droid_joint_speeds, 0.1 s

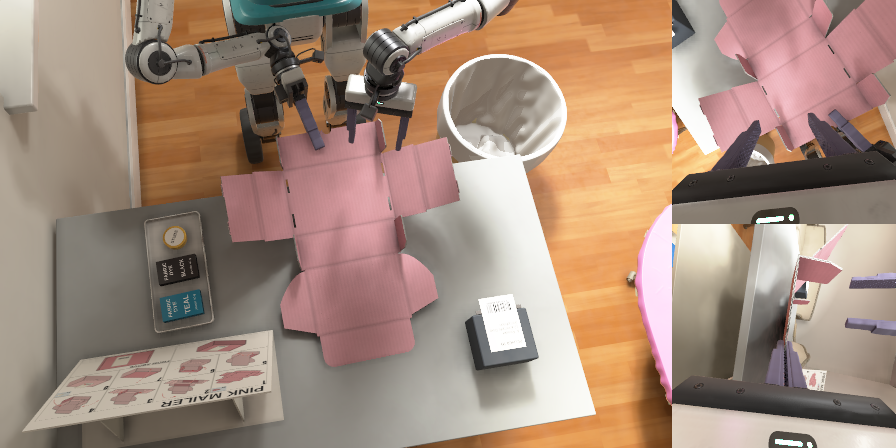R joints 57 22 -122 114 -32 -92 26, 440 -23 862, 94 22 -27, 28 0 96, 2. L joints 81 24 -76 92 76 -97 43, 510 88 978, 12 -1 -99, -37 -93 -3, 88. Torso joints 401. Base. Camera 1061 -126 2083, -33 8 -94, 19 98 2

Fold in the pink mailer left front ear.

[0.35, 0.15, 0.22, 0.12, 1.28, 0.73, 0.01, 1.00, 0.00, -0.07, -0.14, -0.55, -0.15, 0.34, -1.47, 0.31, -0.001, 0.000, 0.000, 0.00]
